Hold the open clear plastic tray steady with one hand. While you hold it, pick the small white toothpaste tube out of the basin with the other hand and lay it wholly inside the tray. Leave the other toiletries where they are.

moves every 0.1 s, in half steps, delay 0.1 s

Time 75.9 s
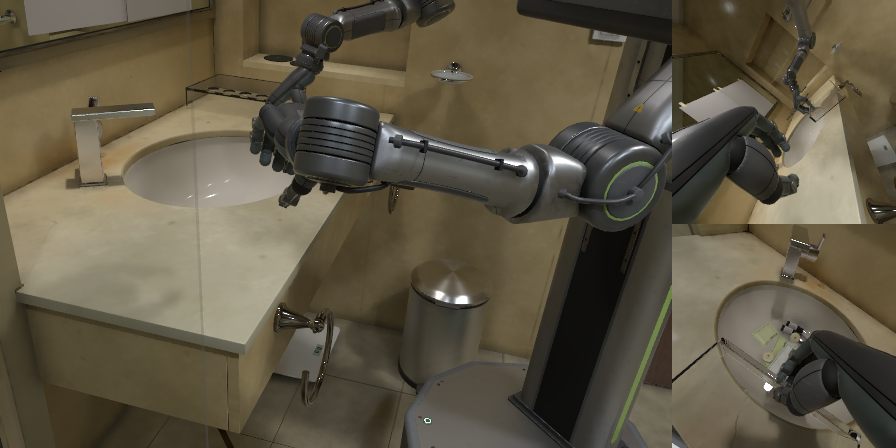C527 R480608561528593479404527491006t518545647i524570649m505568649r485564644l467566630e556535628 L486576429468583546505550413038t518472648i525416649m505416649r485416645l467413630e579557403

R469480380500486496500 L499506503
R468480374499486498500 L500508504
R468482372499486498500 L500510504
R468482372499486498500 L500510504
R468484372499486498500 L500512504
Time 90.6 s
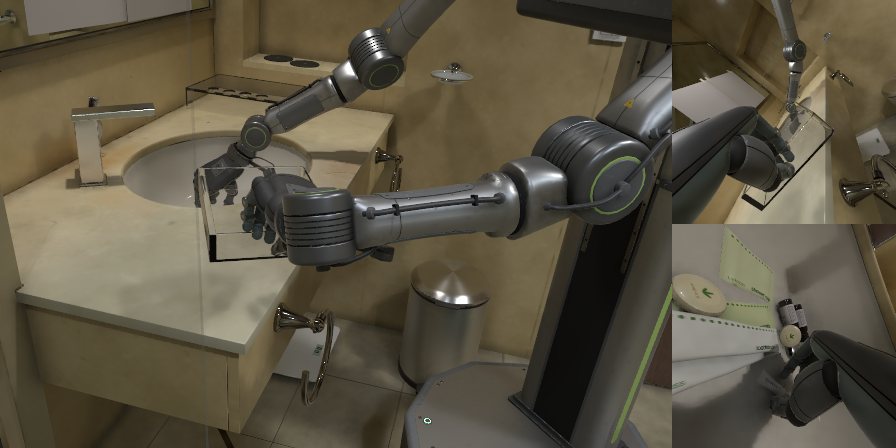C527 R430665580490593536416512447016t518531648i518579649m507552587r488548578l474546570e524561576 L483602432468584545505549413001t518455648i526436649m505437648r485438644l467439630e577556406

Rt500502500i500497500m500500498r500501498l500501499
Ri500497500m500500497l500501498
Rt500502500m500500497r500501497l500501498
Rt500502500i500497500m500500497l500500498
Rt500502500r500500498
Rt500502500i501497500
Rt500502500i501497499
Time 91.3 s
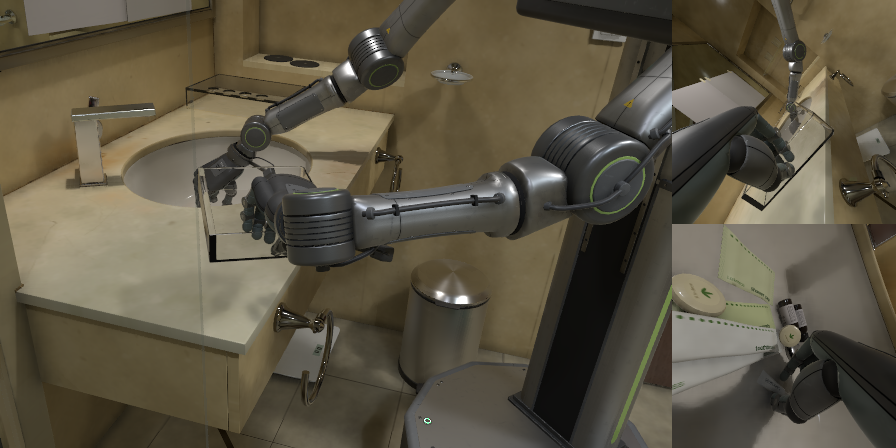C527 R430665580490593536416512447011t518536648i518577649m508552582r488549574l474547567e524561576 L483602433468584545505549413001t518455648i526436649m505437648r485438644l467439630e576556406

Rt500502500i501496499
Ri500497499
hold
hold
hold
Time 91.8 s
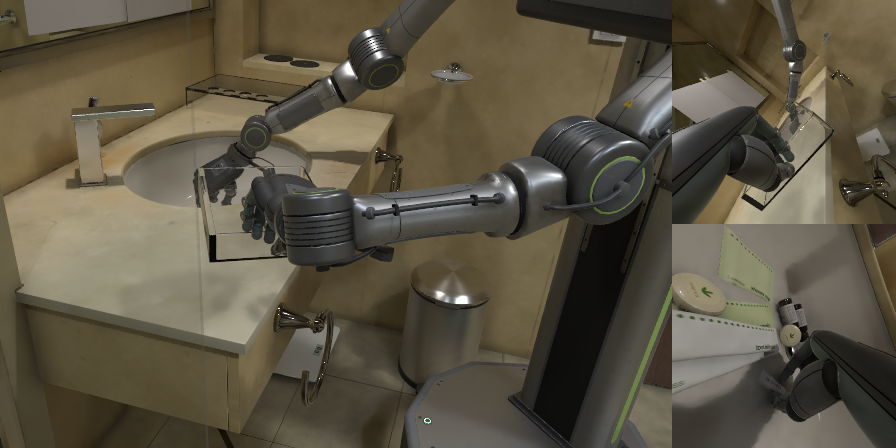C527 R430665581490593536416512447007t519538648i518574648m508551582r488548573l474547566e524561576 L483602433468584545505549413001t518455648i526436649m505437648r485438644l467439630e576556406

hold
R506498499t500501500
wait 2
Ri500498500
R506496499 Li498515494r502511494
R507490497
R507480497t499501500i500498500
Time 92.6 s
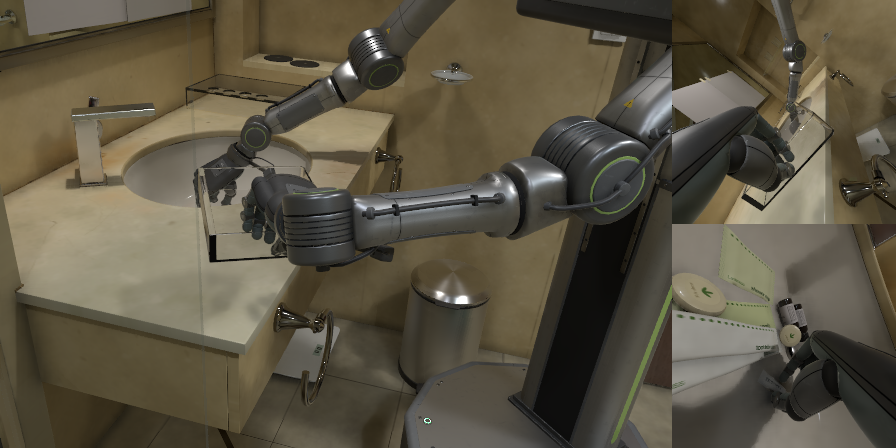C527 R430665580490593536416512447006t519538648i518574649m508551582r488548573l474547566e524561576 L483602433468584545505549413001t518455648i526436649m505437648r485438644l467439630e576556406

R506464493
R505448491t500501500i500498500
R508438488i500501500m500500506r500499505l501499504
R506436489t500503500i500498500
R505454491t500504500i500497500
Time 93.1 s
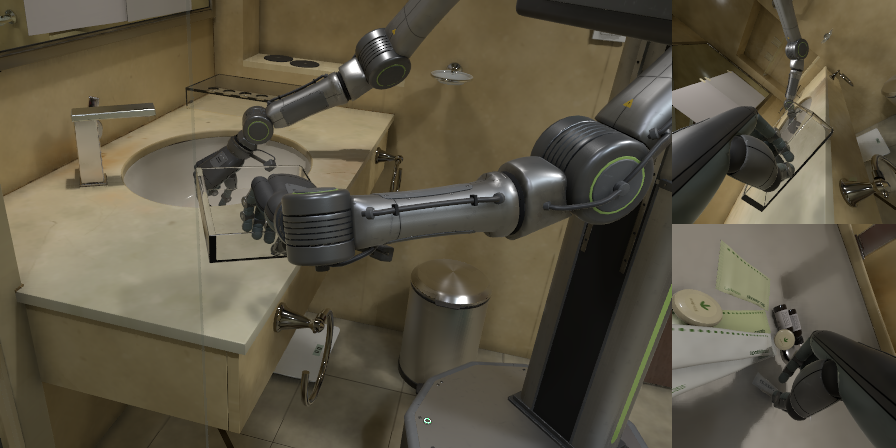C527 R431659579491593537416513447004t518539648i519572649m508551583r488548574l474547567e529562582 L483602433468584545505549413001t518455648i525436649m505437648r485438644l467439630e576556406

hold
Rt500503500i501497500
Rt499503500i500497500
Rt499503500i500497500
Rt500503500i500497500 L504496500500500500500
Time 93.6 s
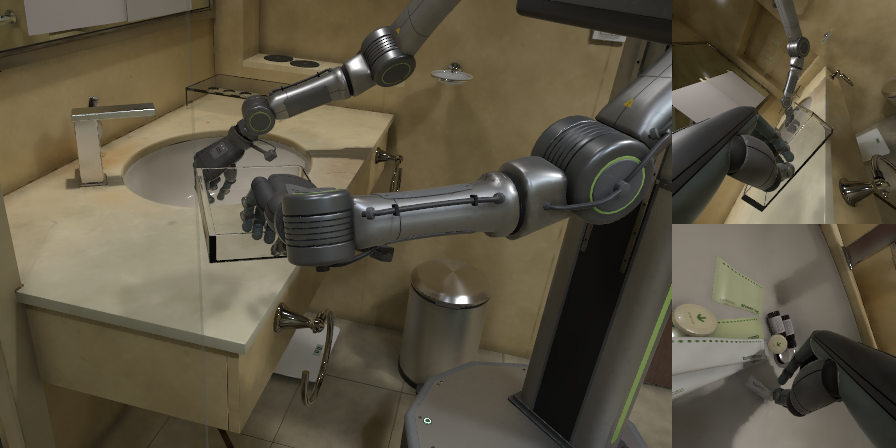C527 R431654578491593536416513447000t518544648i519568649m508551588r488548578l475546570e531562586 L483602433468584545505549413001t518455648i525436649m505437648r485438644l467439630e576556406

Rt500504500i500497500
Ri500497500
R503500501t500494500i499504500
R503512501t500490500i499508500
R502524504t500487500i498512500
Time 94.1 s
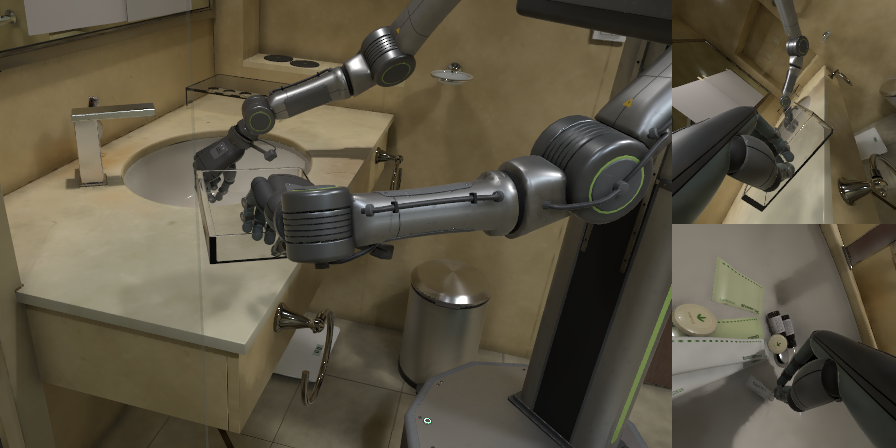C527 R431654578491593536416513447000t518545648i519566649m508551588r488548578l475546570e531562585 L483602433469584544505547412001t518455648i525436649m505437648r485438644l467439630e576556406

R503538505500502500500t500488500i499512500
R502542508
R503540507
R503532505
R502522504
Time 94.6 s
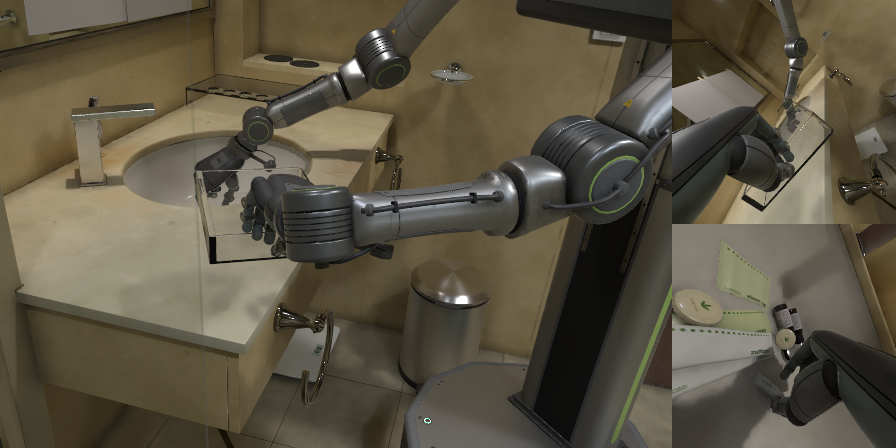C527 R431662580492593536416513448016t518532648i518580649m508552588r488548578l475546570e528562580 L483602432469584544505547412001t518455648i525436649m505437648r485438644l467439630e576556406

R503516503
R502512504
R503510503500502500500
R505506502500502500500
hold
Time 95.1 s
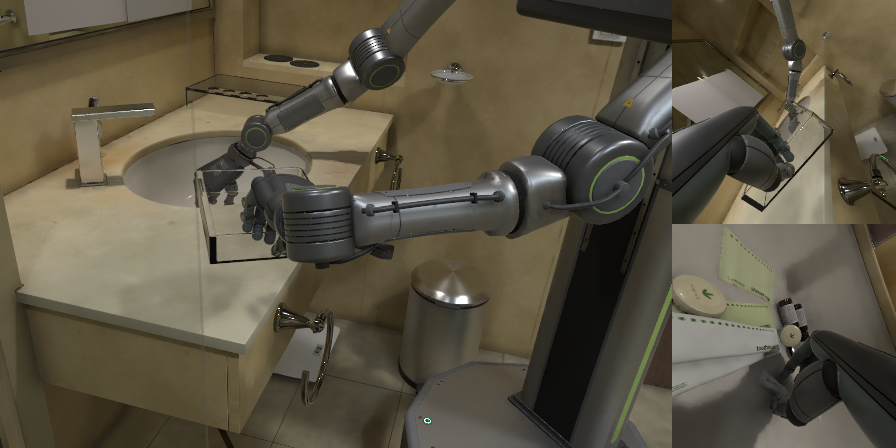C527 R430666580491593536416512448016t518531648i518578648m508552588r488548578l475546570e524561576 L483602432469584544505547412001t518455648i525436649m505437648r485438644l467439630e576556406

Rt500502500i499501501
Rt500505500i500498501 Lt503468485m500504498r502511494
hold
Rt500504500i500497500
Rt500504500i500496500
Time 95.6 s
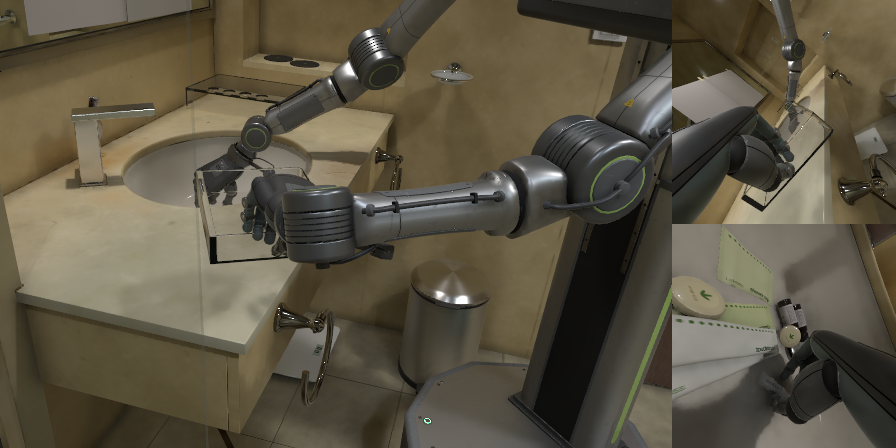C527 R430666580491593536415511448011t518535648i518576649m508551588r488548578l475546570e524562576 L483602432469584544505547412001t518455648i525436649m504437648r486438644l467439630e576556406

hold
Rt500504500i500496500
Rt500504500i501495500
Ri501495500
Rt500504500i501494500
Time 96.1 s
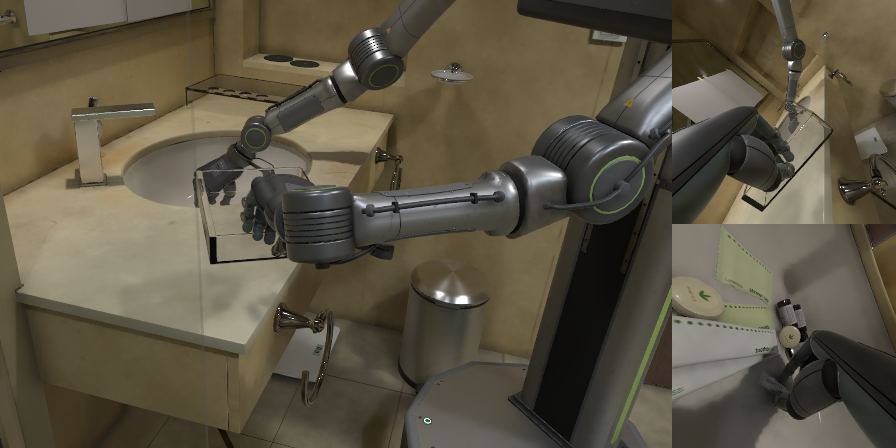C527 R430665580490593536415511448004t518541648i518574650m508551588r488548578l475546570e524562576 L483602432469584544505547412001t518455647i525435649m504437649r486438644l467439630e576556406

Rt500504500i501493499
Ri501492499
Rt500504500i501492499
Rt500504500i501493499
Rt500504500i501492499
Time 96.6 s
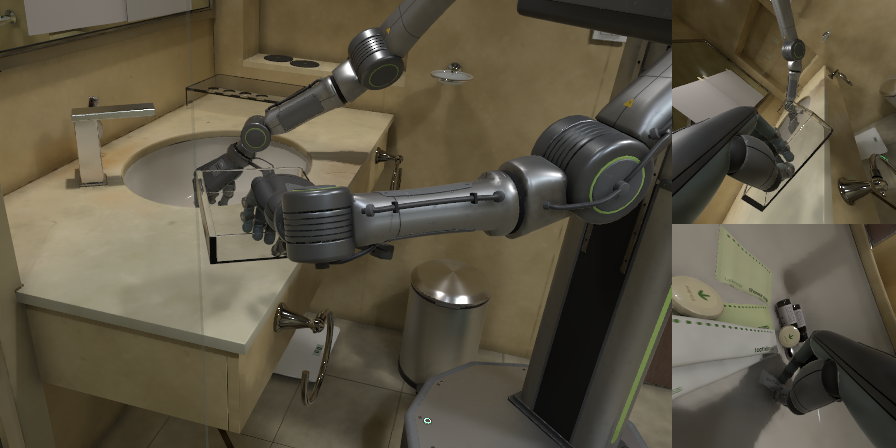C527 R429665580490593536415511448000t518545648i519570650m508551588r488548578l475546570e524561576 L483602432469584544505547412001t518455647i525435649m504437649r486438644l467439630e576556406

Rt500504500i501492499
Rt499504500i501492499
Rt500506500i502491498
Ri501494498
Rt501508497i502489497m500500499r500501499l500500499
